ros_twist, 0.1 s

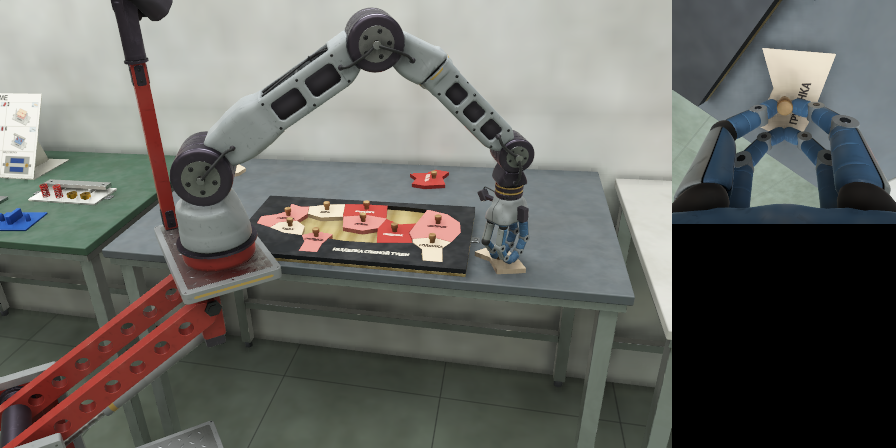R 867 -233 33, 1 0 -100, 99 11 1, 11, tips 19 -12 146, 18 15 146, -18 5 145, -18 -5 145. Base. Camera 54 -1172 739, 35 82 -45, 91 -42 -6

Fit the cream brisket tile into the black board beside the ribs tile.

twist: {linear: {x: 0.000, y: 0.000, z: 0.000}, angular: {x: 0.00, y: 0.00, z: 0.00}}
gripper: {position: 0.000}
thumb: {thumb_x: 0.000, thumb_y: 0.000, thumb_z: 0.000}
index: {index_x: 0.000, index_y: 0.000, index_z: 0.000}
middle: {middle_x: 0.000, middle_y: 0.000, middle_z: 0.000}
ring: {ring_x: 0.000, ring_y: -0.001, ring_z: 0.011}
cmd_vel: {linear: {x: 0.000, y: 0.000}, angular: {z: 0.00}}
